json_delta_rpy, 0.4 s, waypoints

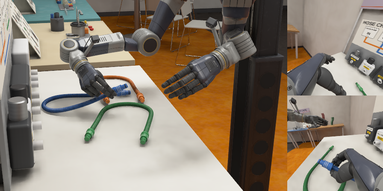R 428 14 78, -67 26 -70, 23 96 14, 5, tips 16 34 123, 24 58 126, 8 49 126, -10 43 56, -22 42 51. L 311 314 206, 76 -33 -56, -47 -87 -13, 96, tips 15 12 123, 21 -106 124, 4 -106 125, -13 -107 122, -28 -104 102. Base. Camera 675 1472 609, -23 -91 -34, -97 24 0

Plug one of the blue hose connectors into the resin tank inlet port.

{"right": {"position": {"x": 79.0, "y": -3.0, "z": 36.5}, "rotation": {"roll": 1.9, "pitch": 10.5, "yaw": -21.9}, "grip": 0.00, "thumb": {"thumb_x": 0.7, "thumb_y": 16.9, "thumb_z": -5.4}, "index": {"index_x": -2.7, "index_y": -10.2, "index_z": -3.7}, "middle": {"middle_x": -2.8, "middle_y": -10.4, "middle_z": -6.0}, "ring": {"ring_x": -0.1, "ring_y": 0.3, "ring_z": -0.4}, "little": {"little_x": 0.4, "little_y": 0.0, "little_z": 0.0}}, "left": {"position": {"x": 0.2, "y": 0.0, "z": -0.1}}, "base": {"forward": -0.2, "left": -0.2, "turn_left": 0.0}}
